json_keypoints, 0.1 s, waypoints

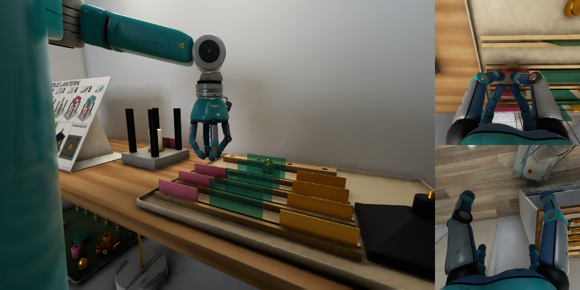R 354 -246 1050, 0 0 -100, 50 86 0, 126, tips 0 -73 123, 72 0 123, 0 72 123, -72 0 123. L 398 427 869, 0 0 -100, 92 -39 0, 18, tips 0 16 123, 15 0 123, 0 -16 123, -15 0 123. Base. Head 51 12. Camera 136 73 985, 61 76 -21, 78 -63 0
{"right": {"points": [353.8, -246.3, 1170.5, 317.0, -309.4, 1050.4, 390.8, -183.2, 1050.5], "thumb": [0.0, -72.6, 123.2], "index": [72.4, 0.0, 123.3], "middle": [0.0, 72.4, 123.3], "ring": [-72.4, 0.0, 123.3]}, "left": {"points": [398.0, 427.5, 988.6, 415.7, 420.1, 868.6, 381.0, 434.7, 868.5], "thumb": [0.0, 15.5, 122.9], "index": [15.3, 0.0, 123.0], "middle": [0.0, -15.5, 122.9], "ring": [-15.3, 0.0, 122.9]}, "base": [0.0, 0.0, 0.000], "head": [0.895, 0.213]}

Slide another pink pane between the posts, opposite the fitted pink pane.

{"right": {"points": [353.6, -246.0, 1170.7, 317.0, -309.7, 1050.9, 389.8, -183.0, 1050.5]}, "left": {"points": [398.1, 427.6, 958.7, 410.6, 422.4, 838.7, 386.5, 432.6, 838.6], "thumb": [0.0, 8.8, 123.0], "index": [9.2, 0.0, 123.1], "middle": [0.0, -9.3, 123.1], "ring": [-9.0, 0.0, 123.0]}, "base": [-0.3, 0.0, 0.000], "head": [0.891, 0.212]}
